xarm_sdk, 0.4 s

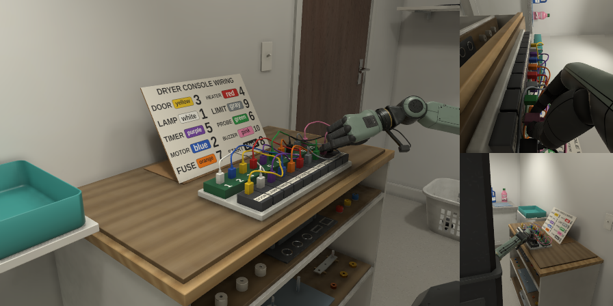R 465 -489 928, 22 -80 -56, 96 5 29, 2, tips 17 42 148, 21 72 150, 9 54 75, -14 52 67. Base. Camera 1434 7 1267, -70 -64 -32, -67 74 0
arm.set_servo_cartesian([465.4, -488.7, 927.6, 152.8, 50.8, 71.5])
arm.set_gripper_position(14)
arm.move_thumb(16.8, 42.1, 147.6)
arm.move_index(21.2, 71.9, 149.6)
arm.move_middle(8.6, 54.1, 75.4)
arm.move_ring(-13.6, 51.8, 67.1)
base.move(0.0, 0.0, 0.0)

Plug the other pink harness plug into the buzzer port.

arm.set_servo_cartesian([466.4, -489.4, 910.6, 151.9, 50.6, 71.5])
arm.set_gripper_position(0)
arm.move_thumb(23.5, 73.2, 134.5)
arm.move_index(27.5, 40.8, 135.6)
arm.move_middle(8.6, 54.1, 75.2)
